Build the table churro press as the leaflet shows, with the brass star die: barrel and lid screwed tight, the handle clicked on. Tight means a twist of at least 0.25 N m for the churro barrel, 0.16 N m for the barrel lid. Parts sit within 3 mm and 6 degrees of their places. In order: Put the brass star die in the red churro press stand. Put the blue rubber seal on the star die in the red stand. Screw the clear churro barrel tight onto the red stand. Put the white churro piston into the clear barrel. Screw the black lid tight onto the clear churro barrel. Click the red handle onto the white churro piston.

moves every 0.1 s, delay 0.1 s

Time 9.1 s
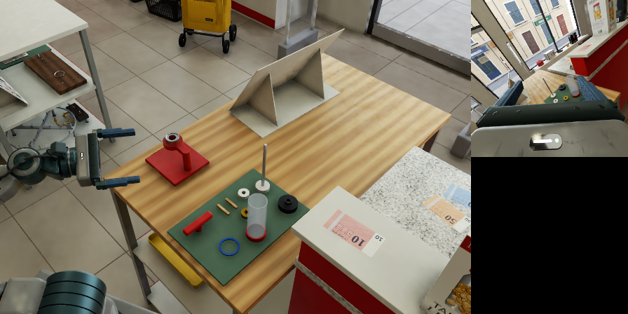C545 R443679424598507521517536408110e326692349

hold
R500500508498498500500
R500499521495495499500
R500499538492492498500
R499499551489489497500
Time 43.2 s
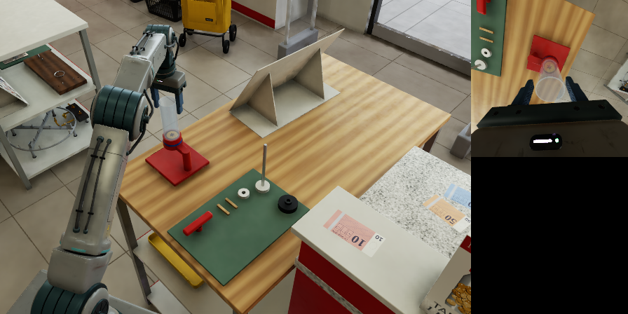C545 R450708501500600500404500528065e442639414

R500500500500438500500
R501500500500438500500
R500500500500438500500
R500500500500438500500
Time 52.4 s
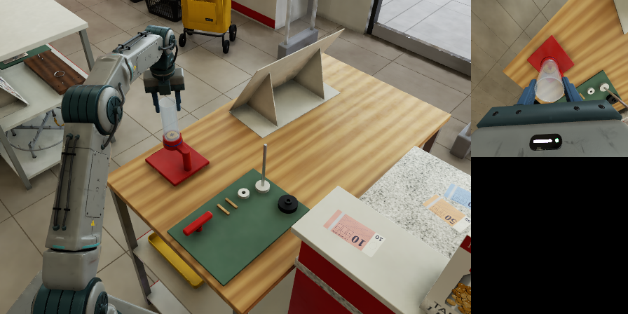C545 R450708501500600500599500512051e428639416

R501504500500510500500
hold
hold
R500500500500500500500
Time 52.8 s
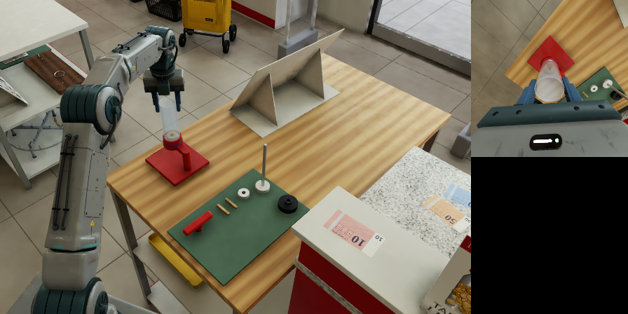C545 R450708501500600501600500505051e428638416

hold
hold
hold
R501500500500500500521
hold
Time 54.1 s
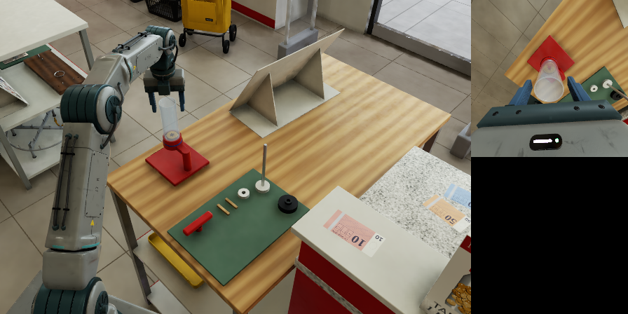C545 R450708501500600501600500505072e428638416

hold
R499500501500501500500
R500500500
hold
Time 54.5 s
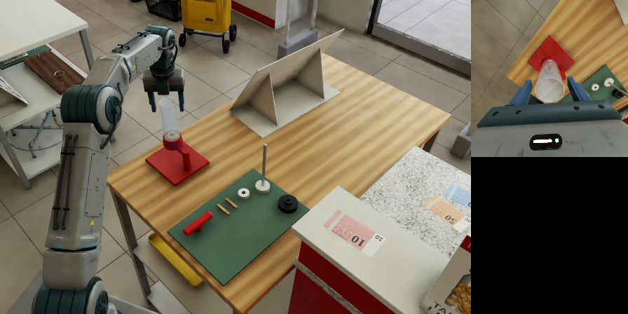C545 R449708501500600500600500502072e427639416

R500496500
R501485500
R504472500501501499500
R511458500504503497500
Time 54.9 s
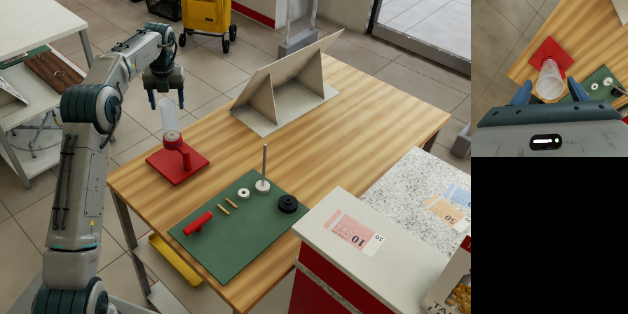C545 R450705501500600501600500502072e427638416

R521453501508506495472
R535457501512509492500
R546467500514511491500
R553476497515511491500
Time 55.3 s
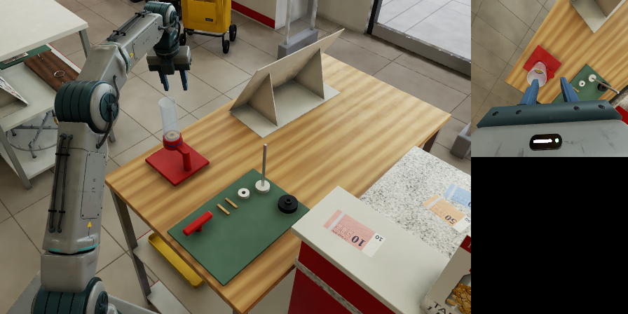C545 R460688501509599513599492492044e428633411

R556483493515511492500
R556489488516510492500
R554495483516510493500
R551500477516510493500
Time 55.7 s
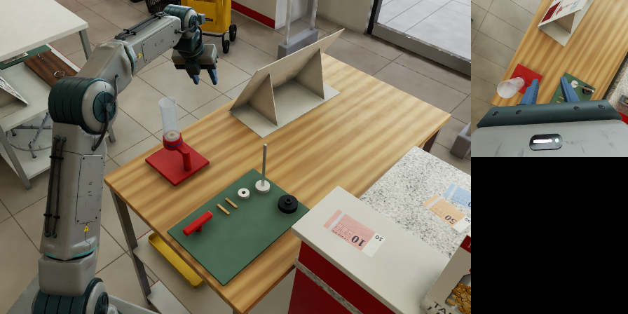C545 R482682498523592531595485474044e430625402

R548505472517510494500e496481473
R544509468517509494500e490483476
R540514465516509495500e493486478
R537520462513510498500
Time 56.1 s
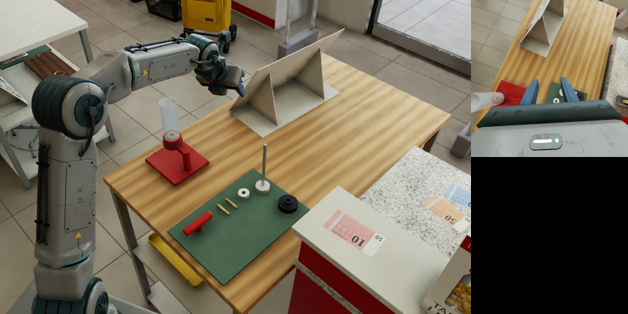C545 R501684486536581547590485458044e429617391

R533528461510510501500
R528535463508509504500
R522540468506508505500
R516543476504507505500
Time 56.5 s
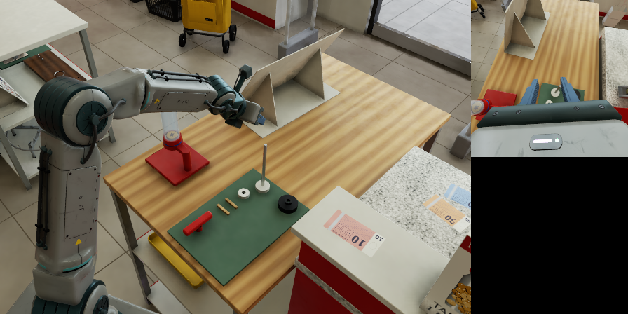C545 R514696471541574553583494445044e434613384

R510542484503506504500
R504534492502504503500
R502522496
R500510499
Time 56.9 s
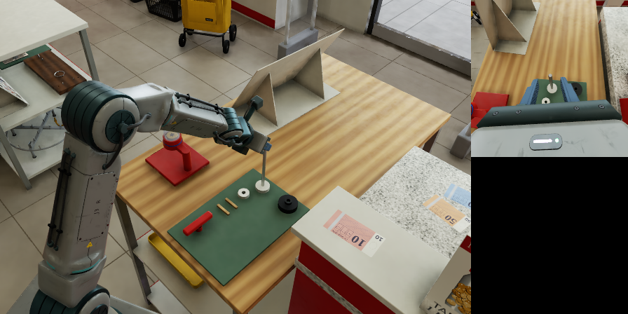C545 R517711465541574553579500439044e444615382

hold
hold
hold
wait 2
R504507504500501500500
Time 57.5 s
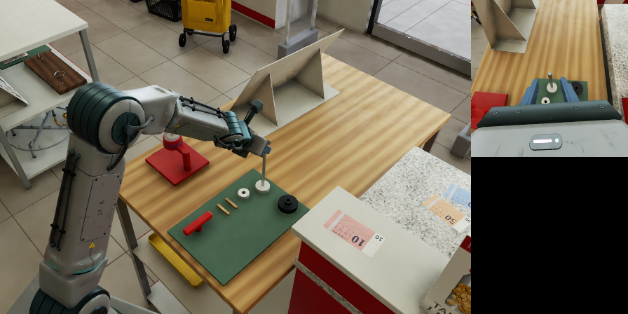C545 R517713465541575553579500439044e446615382

R508514509
R510519512499501501500
R510519512
R508515510
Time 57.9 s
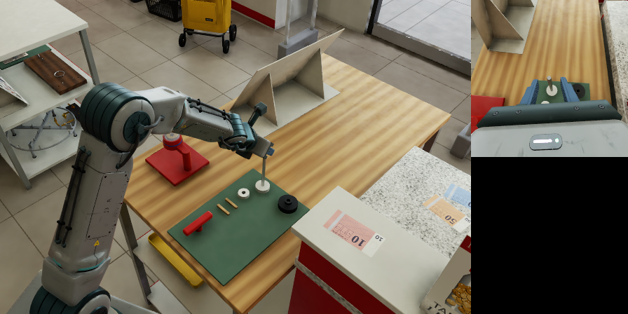C545 R520718468541575552578500438044e449618386

R506511507
R503505503
hold
hold
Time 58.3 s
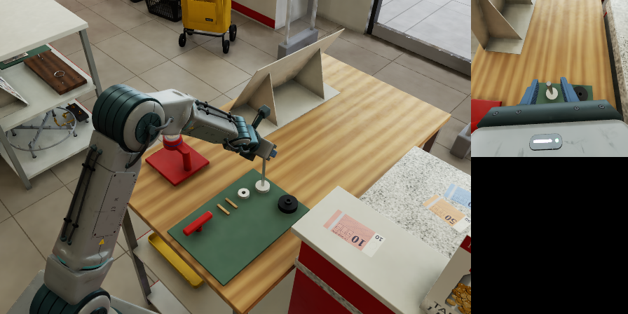C545 R522722471541575552578500438044e453622390

R500500500500500500460
R500500500500500500460
R500500500500500500471
hold
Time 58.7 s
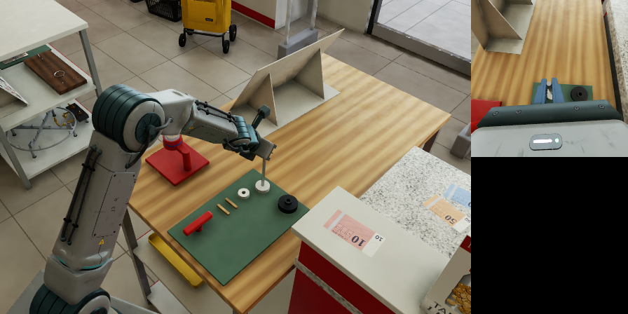C545 R522722471541575552578500438009e453622390

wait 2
R500487500
R499474500500498500500
R496458501501495500500
R493450502500491500500
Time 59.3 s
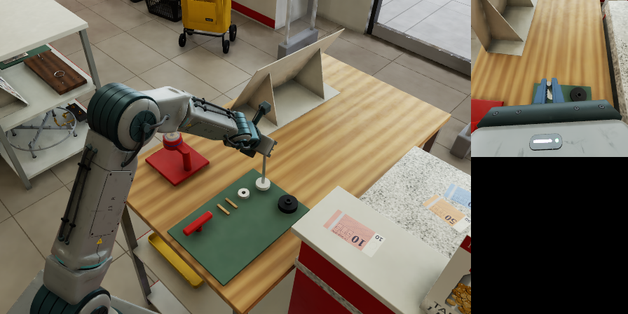C545 R522717471540575552579500439009e450620389

R489445503500489500500
R483446505500487500500e488485477
R478448506500487499500e490486476
R474450506500487500500e489488479
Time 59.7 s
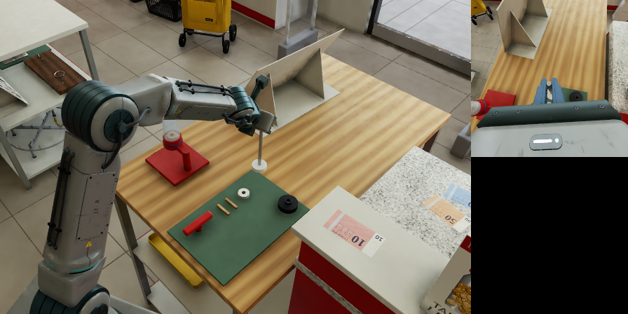C545 R518697472532575558587500451009e444614381

R467453508500487500500
R463457509501487500500
R458462510501487500500
R456465510500487500500
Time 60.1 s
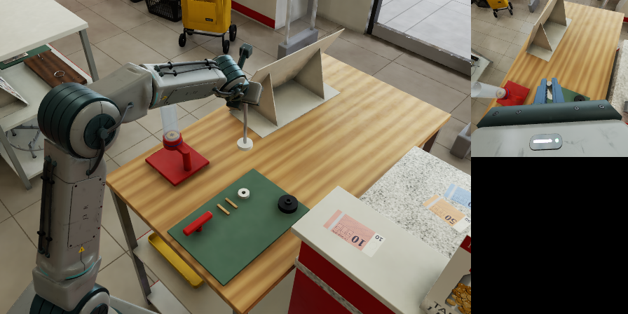C545 R505678476521575562595500467009e438610373

R452469512500486500500
R450472512500486500500
R448476512500487500500
R447479512500487501500
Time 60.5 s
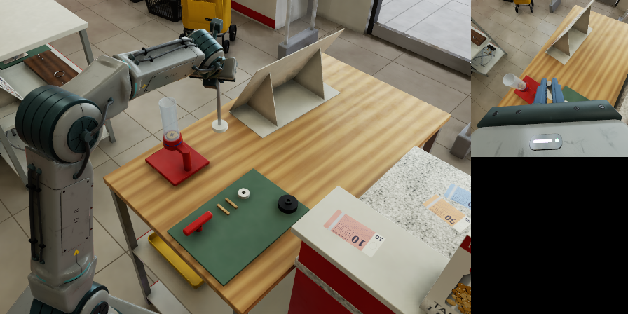C545 R486665480509575566599500486009e433607369

R445484512500487501500
R445486513500487500500
R444489512500487500500
R444492512501487500500
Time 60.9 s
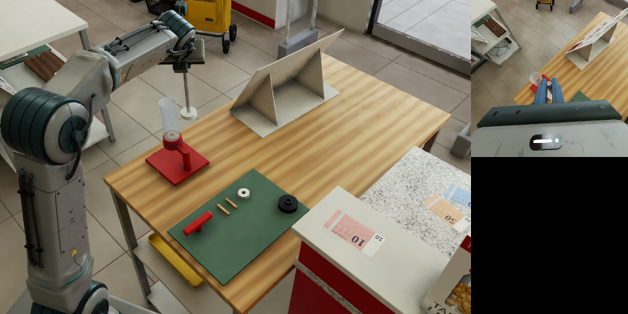C545 R464657485497575566600500504009e429606366

R448496511501488500500
R454499510500490500500
R465502508500493500500
R477504506
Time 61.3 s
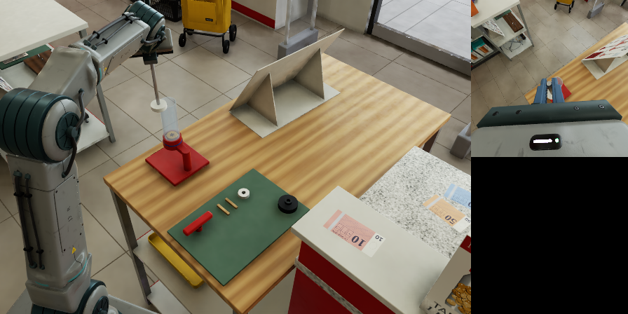C545 R443655490487575565598500520009e427606367

R489503502500499501500
hold
hold
hold
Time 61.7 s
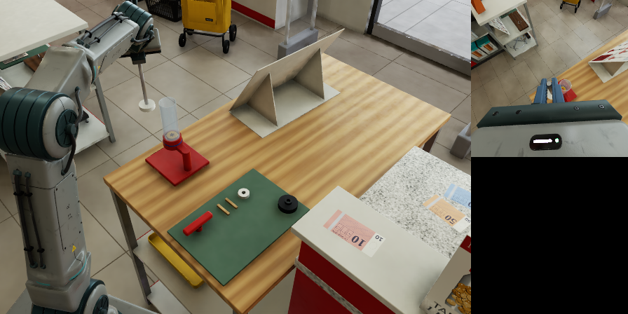C545 R437656491484575564597501523009e426606368

hold
R509500509
R519501518500500499500
R527503526
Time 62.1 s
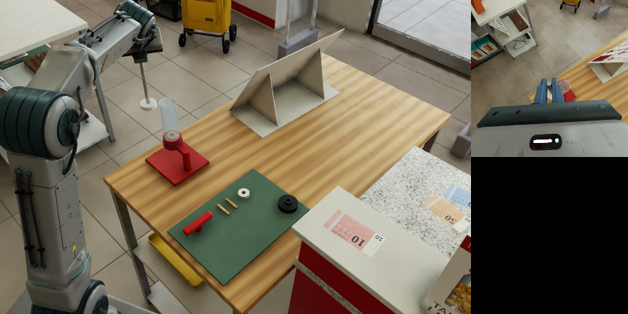C545 R439656493484575564597500523009e426607369

R528503527
R520505520
R512508512
R504509504
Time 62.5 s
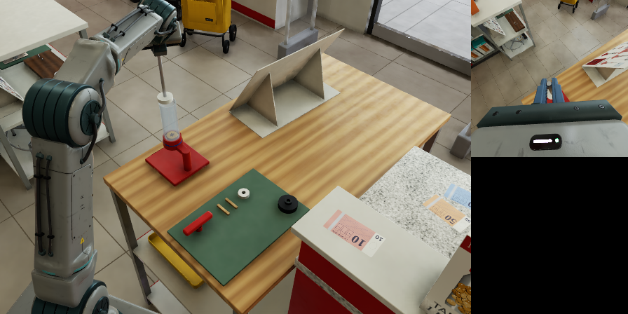C545 R449658503485575564597500523009e431611380

R501510501
R500515500
R500521500
R500532500
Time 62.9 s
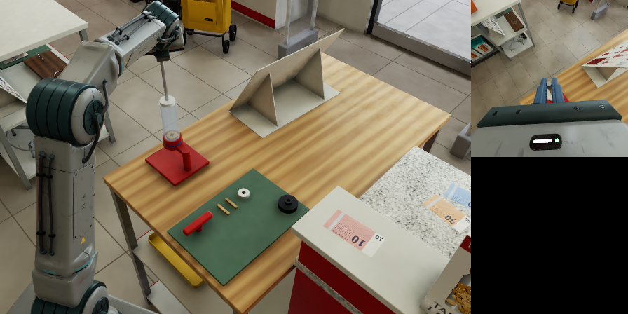C545 R449664503485575564597500523009e432612382

R500541500
R500547500
R500547500
R500540500
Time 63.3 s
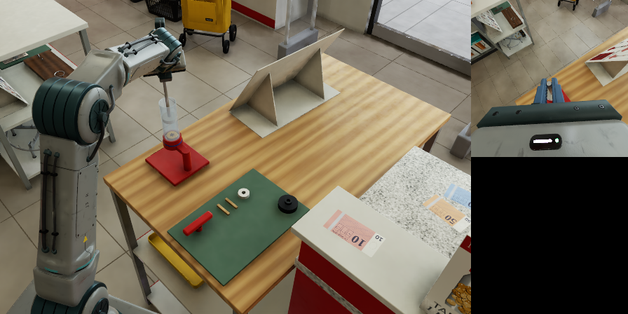C545 R449680503485575565597500523009e433613384

R501533500
R500523500
R500514500
hold
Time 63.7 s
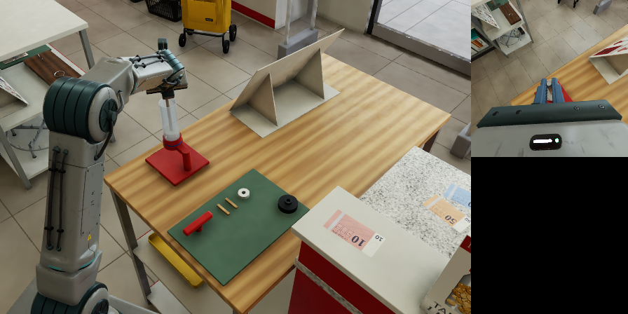C545 R449693503485575564597500523009e435615387

hold
hold
R500501499499500500535
hold
R500500500
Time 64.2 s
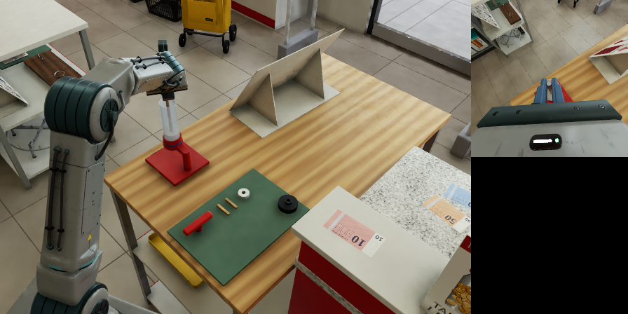C545 R449693503485575564597500523020e436615387

hold
hold
hold
R500486500
R502473498501498498500
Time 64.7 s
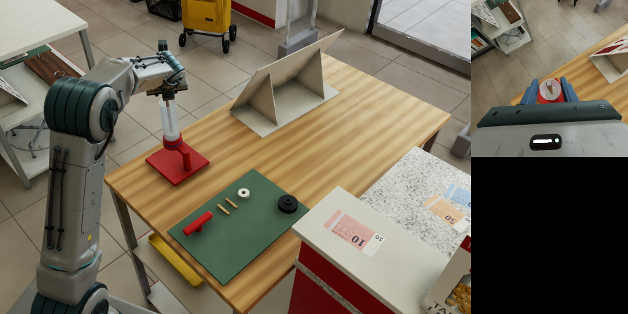C545 R449693503485575564597500523044e435615387

R510465487502493494500
R521468474503488489530
R532477463504482484500
R538488458504477480500
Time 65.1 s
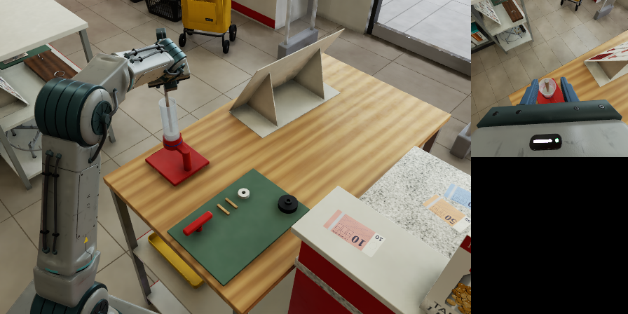C545 R453682498485575564595492532052e435612381

R542498458504474479500
R544503460504474478500
R546508461502474478500
R547512463499473477500
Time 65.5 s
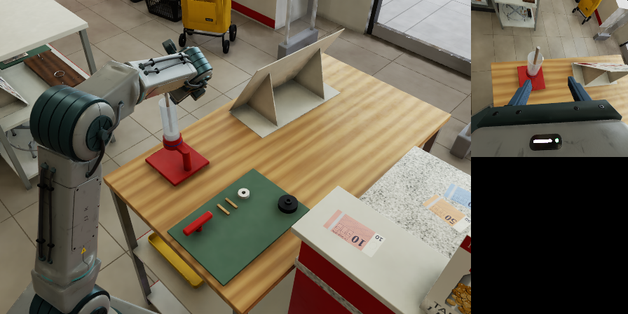C545 R469679482485575564573465559074e438608370

R549516467495472477500
R551519470493472477500
R551523473493472478500
R551526476493471480500e530513510
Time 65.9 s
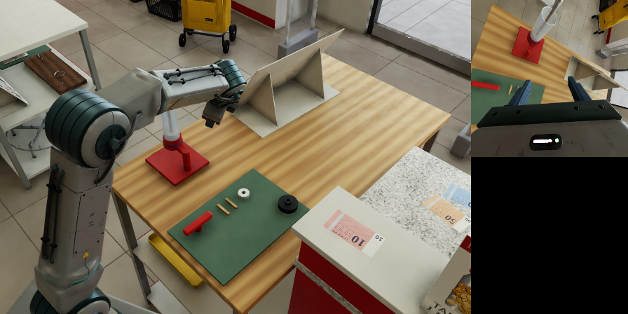C545 R489685468487583555531451582074e445610369

R550530480492470481500e534516512
R550534483491469482500
R547538486491469483500
R545541488491468484500
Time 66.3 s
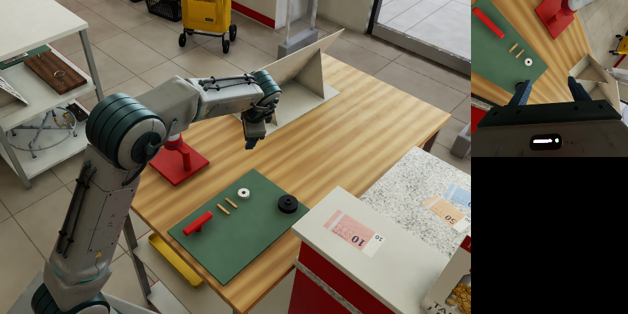C545 R509697459490591540482458589074e458616374

R542544490491468486500
R538547492491468487500
R533550493491467488500
R528552494490467490500
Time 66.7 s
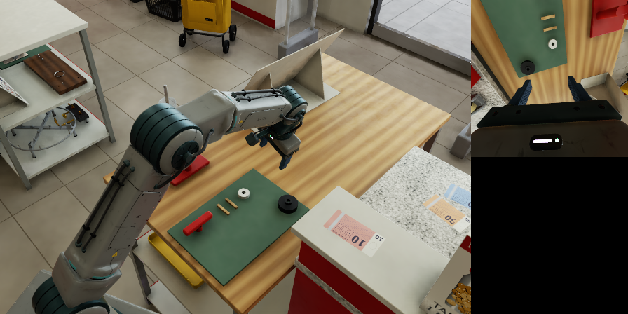C545 R526714454494597525437477574074e471627382

R523555495490467491500
R519557496490467492500
R513555496490470494500
R509550497492475496500
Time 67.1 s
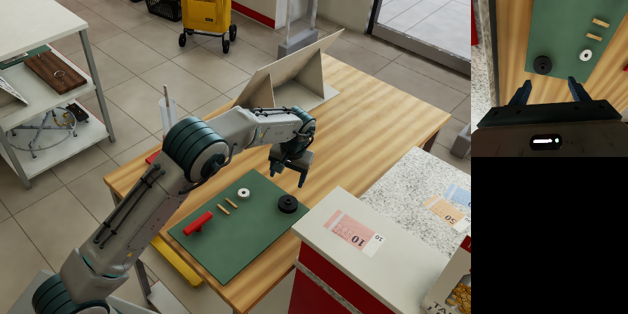C545 R536736452498600509408494538074e481642389

R504539499495483497500
R502527499497491498500
R500513499
R500505500
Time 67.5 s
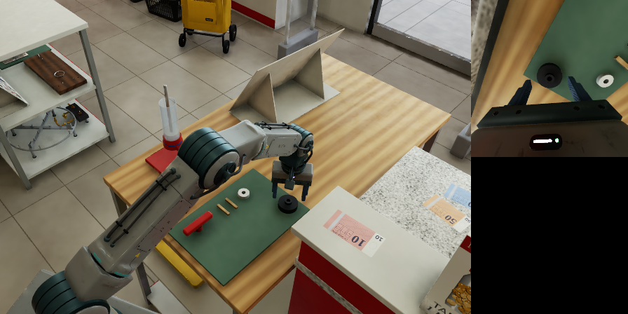C545 R539753451500600500401500513074e485652395

R500500500500500500500
hold
R500500500
R500505500
R499514500500500501500
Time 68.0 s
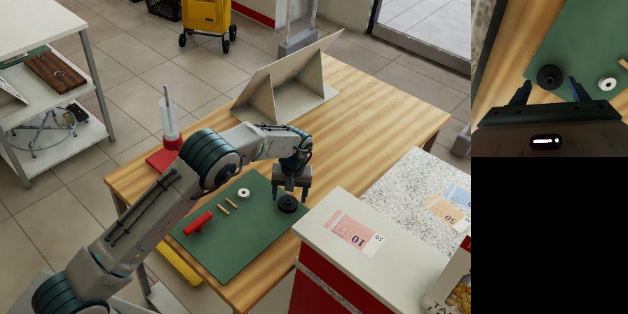C545 R539754451501600500401501512074e486653395

R499519501
R500518501
R500512500
hold
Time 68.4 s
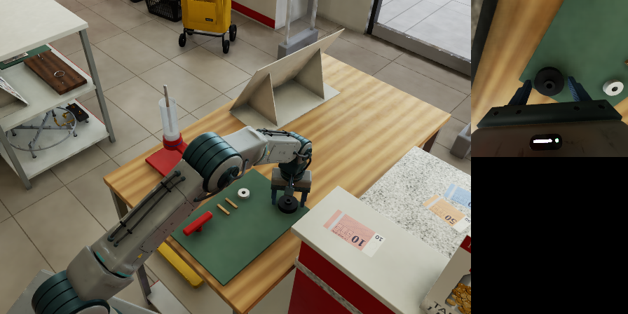C545 R539761451500600500401500512074e487657397

hold
hold
R500499500500500500460
R500500500500500500460
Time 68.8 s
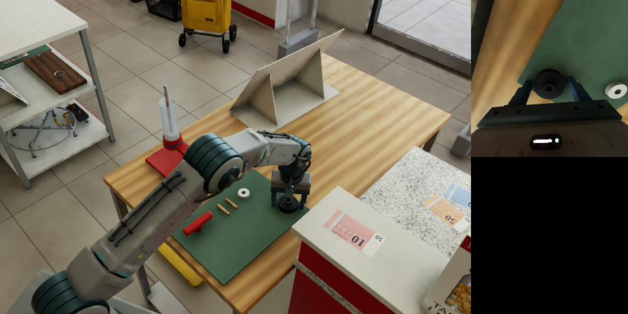C545 R539762451500600500401500512074e487657397

R500500500500500500460
R500500500500500500490
R500500500500500500490
R500500500500500500490
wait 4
R500486500500498500500
R500471501500493500500
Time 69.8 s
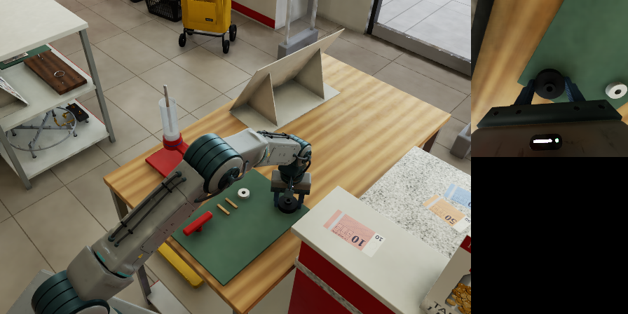C545 R539762451500600500401500512058e487657397

R498454501500483500500
R495447502500474500500
R492441504500468500500
R489441506500466500500
